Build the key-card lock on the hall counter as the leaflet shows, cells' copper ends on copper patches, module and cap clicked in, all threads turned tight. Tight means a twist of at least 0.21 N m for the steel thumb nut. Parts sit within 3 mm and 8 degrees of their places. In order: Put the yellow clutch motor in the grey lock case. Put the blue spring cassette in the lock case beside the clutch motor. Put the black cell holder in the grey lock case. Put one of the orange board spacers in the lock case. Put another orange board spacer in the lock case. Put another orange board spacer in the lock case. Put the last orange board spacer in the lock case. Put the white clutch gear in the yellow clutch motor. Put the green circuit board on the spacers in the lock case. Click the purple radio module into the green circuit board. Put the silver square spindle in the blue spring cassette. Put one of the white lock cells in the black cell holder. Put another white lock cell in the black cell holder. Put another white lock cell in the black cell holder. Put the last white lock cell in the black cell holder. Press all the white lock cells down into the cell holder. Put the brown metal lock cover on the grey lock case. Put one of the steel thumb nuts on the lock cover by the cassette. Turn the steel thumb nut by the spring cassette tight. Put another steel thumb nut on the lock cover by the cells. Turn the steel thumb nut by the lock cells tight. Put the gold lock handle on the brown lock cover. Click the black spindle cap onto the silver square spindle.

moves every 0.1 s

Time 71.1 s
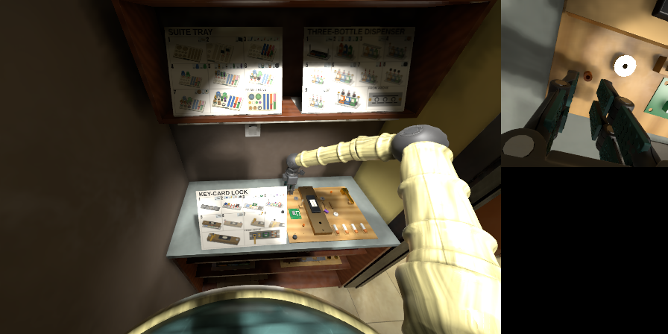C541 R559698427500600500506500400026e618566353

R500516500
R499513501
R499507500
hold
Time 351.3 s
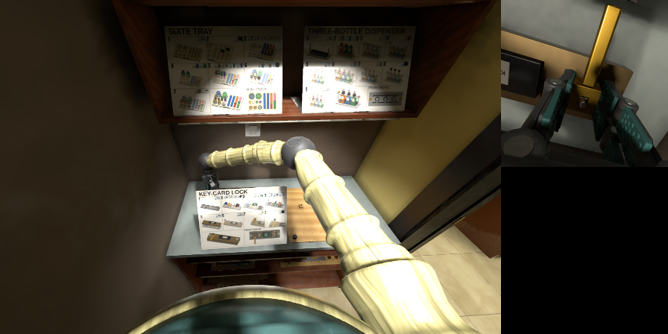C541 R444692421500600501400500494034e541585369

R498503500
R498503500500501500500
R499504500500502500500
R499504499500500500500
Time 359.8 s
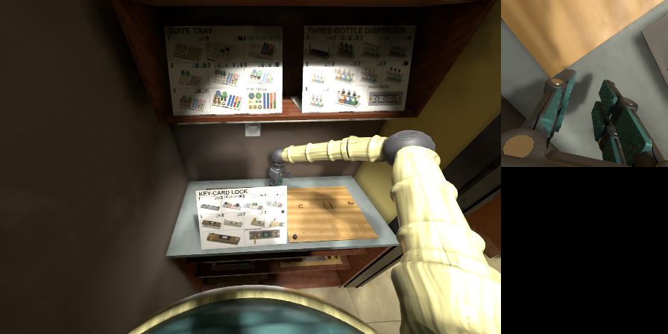C541 R540687426499600500428499431033e617571354

R548502483500489499500
R544502474500490500500
R539502466500491500500e539496472
R533502461500491500500e537496471
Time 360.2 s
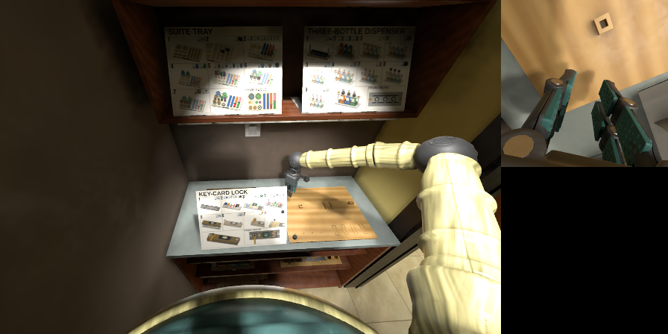C541 R560689416500600500439500421033e634570343

R527503455500492500500e534496471
R521503452499493499500e533497470
R514502449499494499500e529498472
R508503448499495500500e525498474
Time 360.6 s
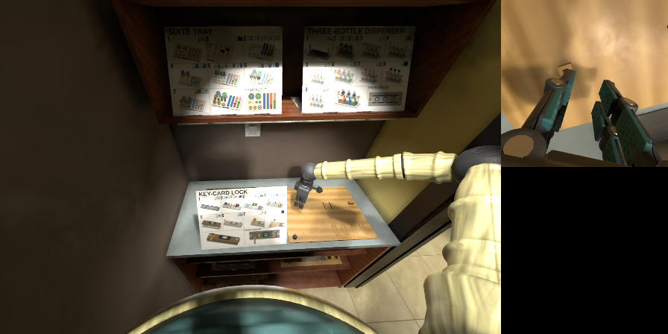C541 R570690395500600500449500414033e649569330

R501504448499495500500e520499478
R495504448499495500500e514501483
R487503450500496500500e510501488
R481504450500497500500e505503494
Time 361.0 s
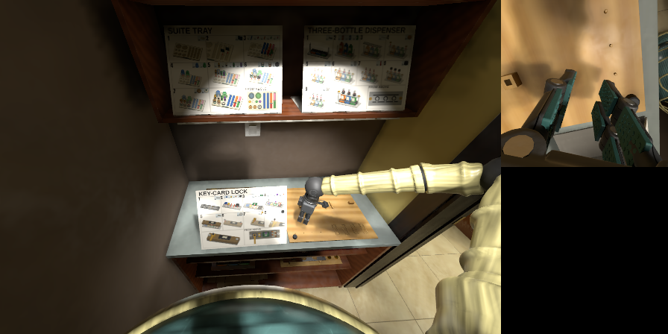C541 R568691372500600501455500411033e656569322

R477504454499497500500e499506501
R475506459e496506506
R476508472499499500500e492507511
R480510486
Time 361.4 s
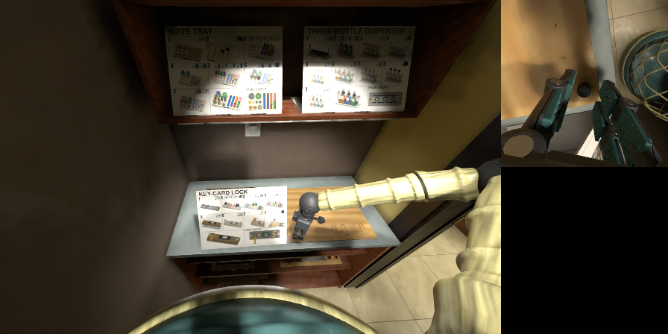C541 R559694356500600500458500409033e655571324

R488508495
hold
hold
hold
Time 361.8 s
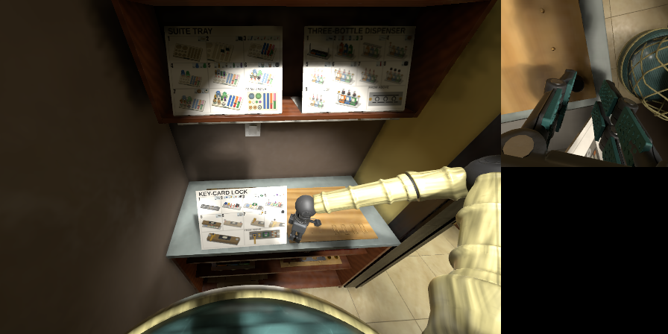C541 R556696354500600500458500409033e652572327

hold
hold
R499500501
hold
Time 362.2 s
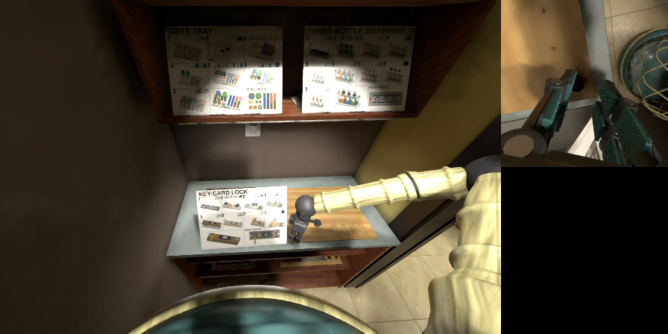C541 R556696354500600500458500409033e652572326

R500500500
hold
hold
R502506505501499500500
R504512508501498499500
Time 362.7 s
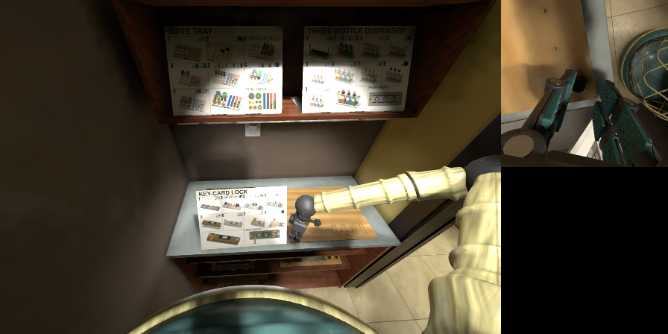C541 R556697355500600500458500409033e652573327

R503515506500498499500
R501514502
R500508500
hold
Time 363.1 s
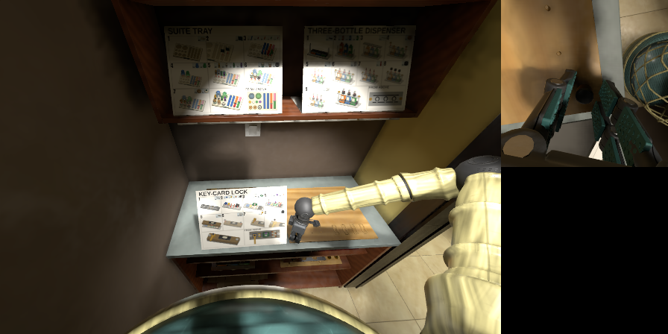C541 R557703357501600500460500408033e650575329

hold
hold
hold
R500500500500500500477
hold
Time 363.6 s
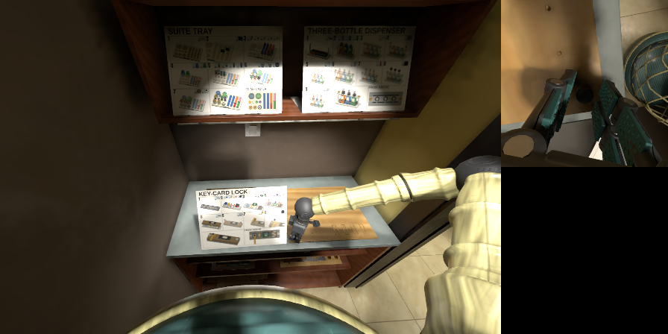C541 R557702357500600500460500408032e650575329

hold
hold
hold
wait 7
R501487500e507495493
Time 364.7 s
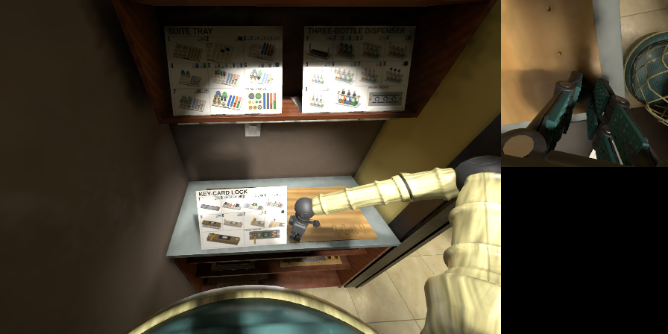C541 R557703357500600500460500408018e650575329

R504474503
R513474516500499500500
R520481530499498500500
R524488541499498500500e505492493
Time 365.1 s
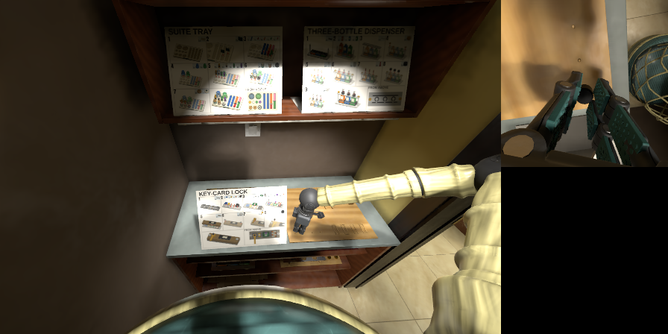C541 R562693364500600500461500408018e654569324

R524492546500498500500e502496497
R519494549501498500500e495498505
R512494551501497500500e488497513
R504495552501497499500e483499519
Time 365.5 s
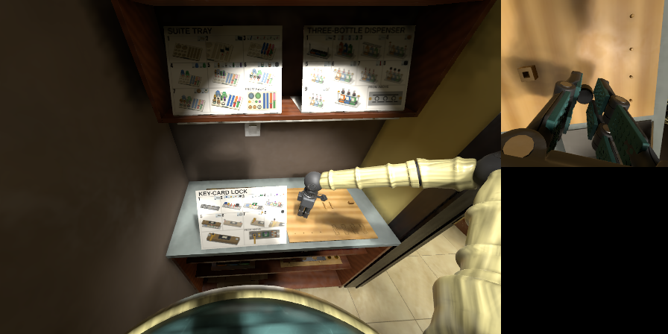C541 R570689385499600500465499406018e652567326

R497495552501497499500e479500523
R489497551501497500500e472501528
R482498549501496500500e468503530
R474496547501496500500e466504530
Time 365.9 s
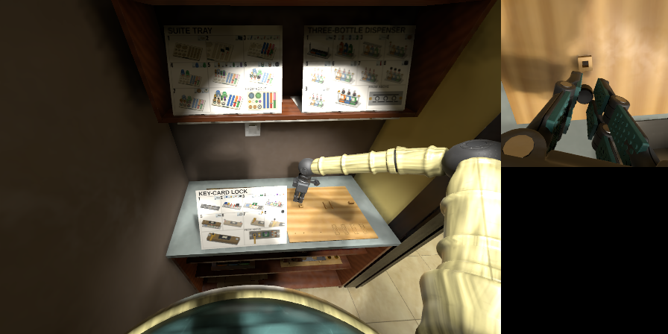C541 R567688407500600499470499405018e641567337

R469496544501497500500e464505530
R463498537501497499500e462506529
R457497530501496500500e460506528
R452497521501496500500e462503524
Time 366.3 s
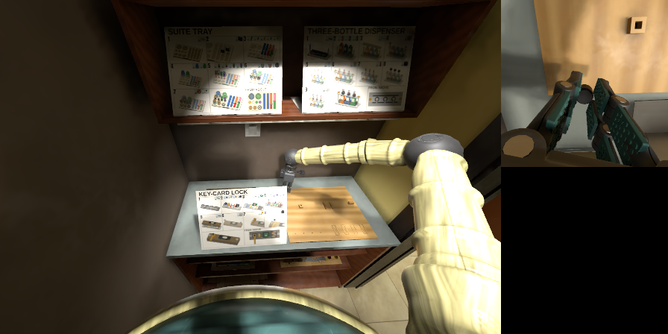C541 R551687424500600500475500403018e625570350

R449497514500497500500e462503522
R447497506500497500500e464501519
R446498500501497500500e465501517
R446497497501497500500e466500515
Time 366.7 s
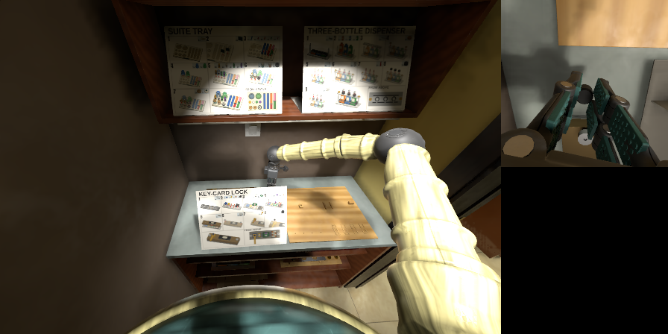C541 R529686428500600500479500402018e609571358

R446498496500497500500e465502514
R447497496500497500500e465503513
R446498496500497500500e463502512
R446497496e460502512
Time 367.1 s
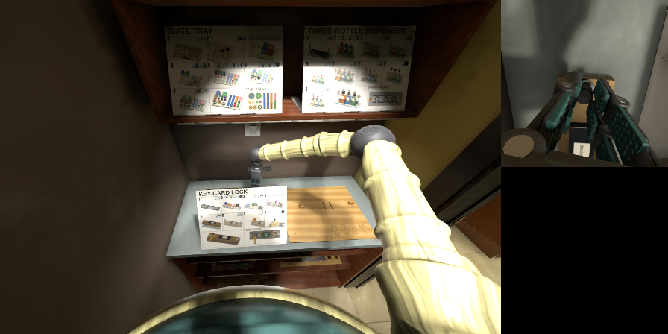C541 R505685426500600500484500401018e592572364

R446498496500498500500e461505510
R447497497500497500500e461503508
R447497496501497501500e459503508
R447498496501497501500e460505506
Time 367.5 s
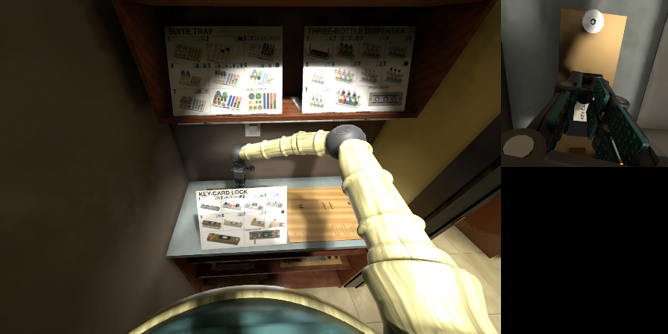C541 R482684425500600500487500401018e574574368

R447498497500497500500e456508505
R447499497500498500500e456508503
R447498496501498500500e457506501
R448498496e455506500
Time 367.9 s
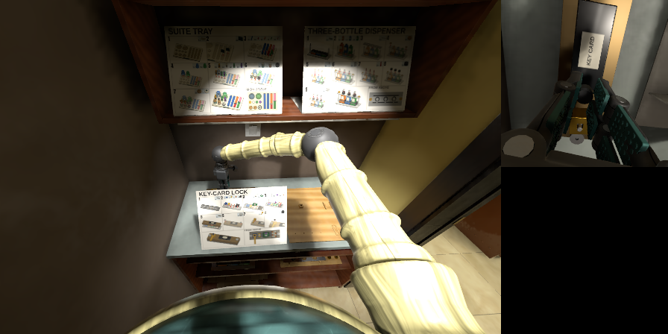C541 R459683423500600500491500400018e555577370

R451500496e455507498
R460499498e465507497
R471500498
R486500499
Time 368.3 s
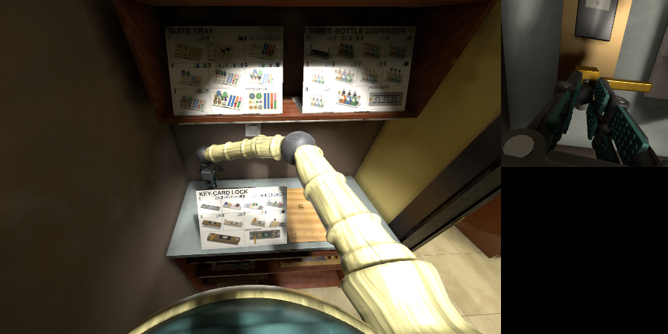C541 R441683422501600500491500400018e539580369

hold
hold
R500500500
R500500500
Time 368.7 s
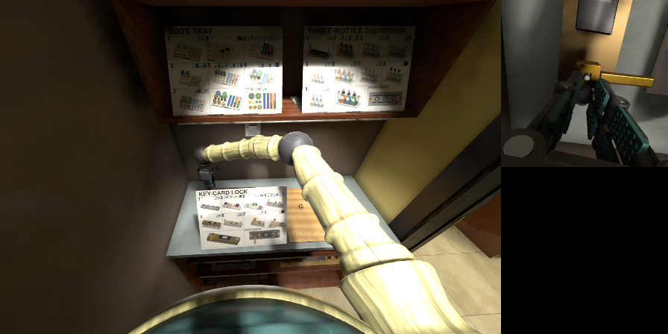C541 R440683422500600500491500400018e538580369

R504501499
R510501499
R512501500
R510501500
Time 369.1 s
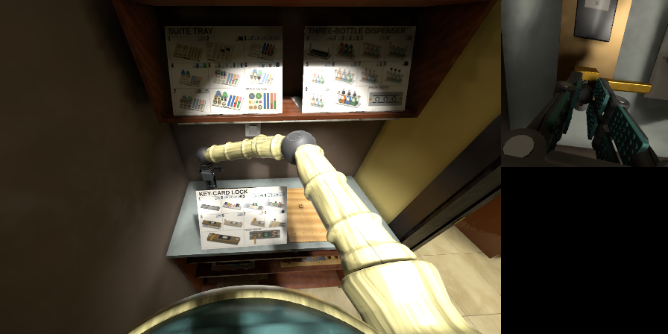C541 R443684422500600501491501400018e541579369

R505501500
hold
hold
hold
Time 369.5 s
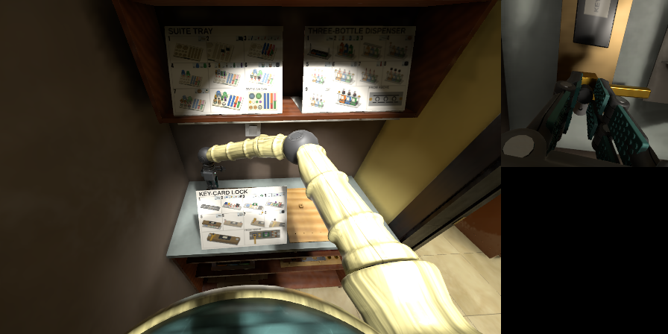C541 R445684422500600500491500400018e542579369

hold
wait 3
R500502499
R500504500
R500505500
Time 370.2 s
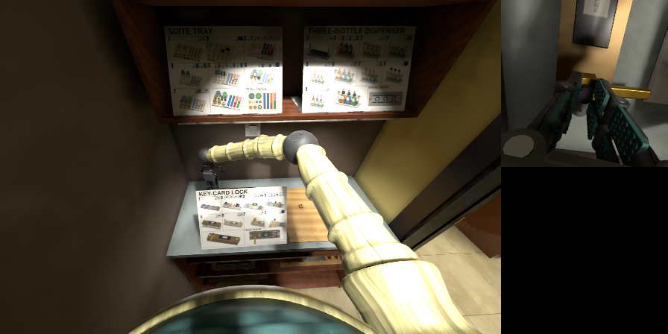C541 R445685422500600500491500400018e542579369

R499504500
R499505500
R499505500
R499504500
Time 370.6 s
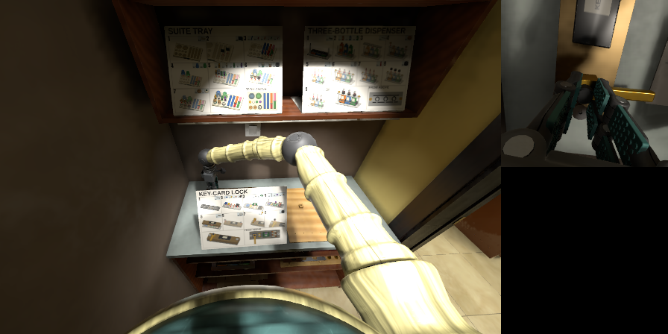C541 R445687422500600500491500400018e541580369

hold
hold
hold
R500502500
